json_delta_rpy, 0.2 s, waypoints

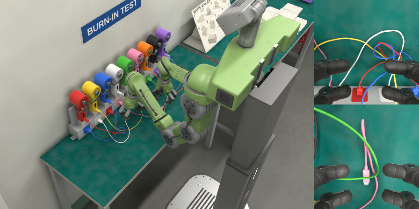R 455 -111 56, 1 -4 -100, -98 -19 0, 38, tips 18 -27 131, 18 27 130, -18 27 130, -18 -27 131. L 488 146 137, 15 3 -99, 0 100 3, 39, tips 19 27 130, 18 -27 131, -18 -27 131, -18 27 131. Base. Camera -345 1065 1531, 40 -55 -73, -79 -61 3

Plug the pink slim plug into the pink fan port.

{"right": {"position": {"x": 0.0, "y": -0.6, "z": 0.3}, "rotation": {"roll": -0.1, "pitch": 0.1, "yaw": -0.5}, "grip": 0.31, "thumb": {"thumb_x": 0.0, "thumb_y": -0.1, "thumb_z": 0.0}, "index": {"index_x": 0.0, "index_y": -0.1, "index_z": -0.6}, "middle": {"middle_x": 0.0, "middle_y": -0.5, "middle_z": -0.3}, "ring": {"ring_x": 0.0, "ring_y": -0.2, "ring_z": -0.5}}, "left": {"position": {"x": -21.0, "y": 65.4, "z": -10.3}, "rotation": {"roll": -0.9, "pitch": 4.1, "yaw": 0.0}, "thumb": {"thumb_x": 0.0, "thumb_y": 0.6, "thumb_z": 0.6}, "index": {"index_x": 0.0, "index_y": -0.6, "index_z": 0.0}, "middle": {"middle_x": 0.0, "middle_y": 0.2, "middle_z": 0.0}, "ring": {"ring_x": 0.0, "ring_y": 0.1, "ring_z": 0.1}}, "base": {"forward": 0.1, "left": 0.0, "turn_left": 0.0}}
